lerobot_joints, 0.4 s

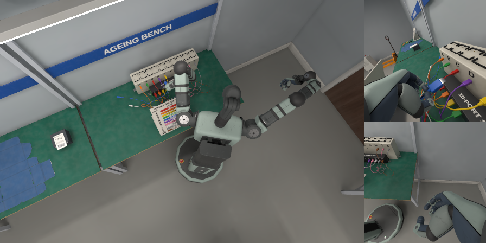R joints 138 38 -29 62 -63 -72 21, 444 -424 1156, -56 42 -71, 82 18 -54, 10, tips 15 24 91, 14 56 92, 5 36 62, -8 34 55. L joints 128 15 13 120 64 -11 128, 384 398 1003, 32 30 -90, 69 -72 0, 0, tips 15 -31 90, 16 -44 92, 6 -38 53, -8 -36 47. Torso joints 824. Base. Camera -353 183 2523, 30 3 -95, 17 -98 2
{"right_j1.pos": 138.2, "right_j2.pos": 37.6, "right_j3.pos": -28.5, "right_j4.pos": 61.8, "right_j5.pos": -63.4, "right_j6.pos": -72.4, "right_j7.pos": 21.3, "right_grip.pos": 12, "right_thumb_x.pos": 14.7, "right_thumb_y.pos": 23.7, "right_thumb_z.pos": 90.7, "right_index_x.pos": 14.3, "right_index_y.pos": 55.6, "right_index_z.pos": 92.1, "right_middle_x.pos": 5.3, "right_middle_y.pos": 36.4, "right_middle_z.pos": 62.2, "right_ring_x.pos": -8.2, "right_ring_y.pos": 33.9, "right_ring_z.pos": 55.4, "left_j1.pos": 127.9, "left_j2.pos": 14.7, "left_j3.pos": 12.7, "left_j4.pos": 119.8, "left_j5.pos": 63.9, "left_j6.pos": -10.7, "left_j7.pos": 128.1, "left_grip.pos": 0, "left_thumb_x.pos": 14.5, "left_thumb_y.pos": -31.2, "left_thumb_z.pos": 90.4, "left_index_x.pos": 15.8, "left_index_y.pos": -44.3, "left_index_z.pos": 91.6, "left_middle_x.pos": 5.5, "left_middle_y.pos": -37.8, "left_middle_z.pos": 53.3, "left_ring_x.pos": -8.3, "left_ring_y.pos": -35.9, "left_ring_z.pos": 47.1, "t1.pos": 823.8, "forward.pos": 0.0, "left.pos": 0.0, "turn_left.pos": 0.0}

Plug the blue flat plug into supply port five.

{"right_j1.pos": 137.8, "right_j2.pos": 38.1, "right_j3.pos": -28.1, "right_j4.pos": 61.4, "right_j5.pos": -63.2, "right_j6.pos": -72.7, "right_j7.pos": 21.2, "right_grip.pos": 12, "right_thumb_x.pos": 14.7, "right_thumb_y.pos": 23.7, "right_thumb_z.pos": 90.7, "right_index_x.pos": 14.2, "right_index_y.pos": 55.3, "right_index_z.pos": 92.1, "right_middle_x.pos": 5.0, "right_middle_y.pos": 36.2, "right_middle_z.pos": 61.9, "right_ring_x.pos": -8.2, "right_ring_y.pos": 34.0, "right_ring_z.pos": 55.1, "left_j1.pos": 127.8, "left_j2.pos": 14.4, "left_j3.pos": 13.0, "left_j4.pos": 119.6, "left_j5.pos": 64.0, "left_j6.pos": -11.0, "left_j7.pos": 128.1, "left_grip.pos": 0, "left_thumb_x.pos": 15.6, "left_thumb_y.pos": -35.8, "left_thumb_z.pos": 88.1, "left_index_x.pos": 16.7, "left_index_y.pos": -39.6, "left_index_z.pos": 88.9, "left_middle_x.pos": 5.5, "left_middle_y.pos": -37.8, "left_middle_z.pos": 53.5, "left_ring_x.pos": -8.2, "left_ring_y.pos": -35.2, "left_ring_z.pos": 47.8, "t1.pos": 823.8, "forward.pos": -0.2, "left.pos": 0.4, "turn_left.pos": 0.0}
